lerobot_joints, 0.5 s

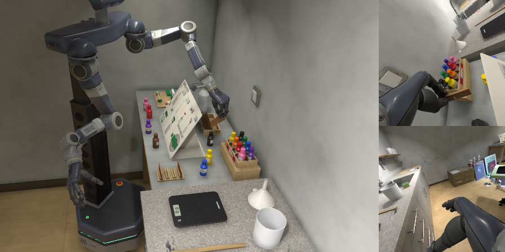R joints -14 18 98 101 29 -60 6, 358 -560 141, 76 7 -64, 9 -100 0, 96, tips 15 -12 123, 21 106 124, 4 106 125, -13 107 122, -28 104 102. L joints 32 99 -118 82 60 -30 53, 639 134 221, 18 4 -98, -92 37 -15, 0, tips 15 -38 125, 24 -51 126, 6 -55 125, -10 -43 57, -21 -41 52. Torso joints 726. Base. Camera 1037 -1272 1067, -32 78 -54, 91 41 6
{"right_j1.pos": -13.9, "right_j2.pos": 18.1, "right_j3.pos": 97.7, "right_j4.pos": 101.1, "right_j5.pos": 29.1, "right_j6.pos": -59.8, "right_j7.pos": 5.7, "right_grip.pos": 100, "right_thumb_x.pos": 15.0, "right_thumb_y.pos": -12.1, "right_thumb_z.pos": 123.1, "right_index_x.pos": 21.1, "right_index_y.pos": 105.7, "right_index_z.pos": 124.2, "right_middle_x.pos": 4.0, "right_middle_y.pos": 106.3, "right_middle_z.pos": 125.3, "right_ring_x.pos": -12.5, "right_ring_y.pos": 106.7, "right_ring_z.pos": 121.6, "right_little_x.pos": -28.1, "right_little_y.pos": 104.4, "right_little_z.pos": 102.2, "left_j1.pos": 32.4, "left_j2.pos": 99.1, "left_j3.pos": -117.5, "left_j4.pos": 81.7, "left_j5.pos": 59.5, "left_j6.pos": -29.6, "left_j7.pos": 53.0, "left_grip.pos": 0, "left_thumb_x.pos": 14.5, "left_thumb_y.pos": -37.7, "left_thumb_z.pos": 124.9, "left_index_x.pos": 23.7, "left_index_y.pos": -50.9, "left_index_z.pos": 125.8, "left_middle_x.pos": 5.8, "left_middle_y.pos": -54.6, "left_middle_z.pos": 125.3, "left_ring_x.pos": -10.0, "left_ring_y.pos": -42.6, "left_ring_z.pos": 57.3, "left_little_x.pos": -21.4, "left_little_y.pos": -41.0, "left_little_z.pos": 51.9, "t1.pos": 725.7, "forward.pos": 0.0, "left.pos": 0.0, "turn_left.pos": 0.0}

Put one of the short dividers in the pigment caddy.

{"right_j1.pos": -14.1, "right_j2.pos": 18.1, "right_j3.pos": 97.8, "right_j4.pos": 101.2, "right_j5.pos": 29.0, "right_j6.pos": -59.9, "right_j7.pos": 5.8, "right_grip.pos": 100, "right_thumb_x.pos": 14.9, "right_thumb_y.pos": -12.0, "right_thumb_z.pos": 123.1, "right_index_x.pos": 21.1, "right_index_y.pos": 105.6, "right_index_z.pos": 124.3, "right_middle_x.pos": 3.9, "right_middle_y.pos": 106.3, "right_middle_z.pos": 125.3, "right_ring_x.pos": -12.6, "right_ring_y.pos": 106.7, "right_ring_z.pos": 121.6, "right_little_x.pos": -28.2, "right_little_y.pos": 104.3, "right_little_z.pos": 102.2, "left_j1.pos": 50.5, "left_j2.pos": 95.1, "left_j3.pos": -116.9, "left_j4.pos": 81.3, "left_j5.pos": 100.7, "left_j6.pos": -23.6, "left_j7.pos": -6.1, "left_grip.pos": 0, "left_thumb_x.pos": 17.9, "left_thumb_y.pos": -47.6, "left_thumb_z.pos": 121.9, "left_index_x.pos": 23.5, "left_index_y.pos": -50.0, "left_index_z.pos": 124.8, "left_middle_x.pos": 6.4, "left_middle_y.pos": -51.9, "left_middle_z.pos": 124.2, "left_ring_x.pos": -10.1, "left_ring_y.pos": -42.9, "left_ring_z.pos": 57.1, "left_little_x.pos": -20.9, "left_little_y.pos": -40.4, "left_little_z.pos": 52.7, "t1.pos": 725.2, "forward.pos": 0.1, "left.pos": 0.0, "turn_left.pos": 0.0}
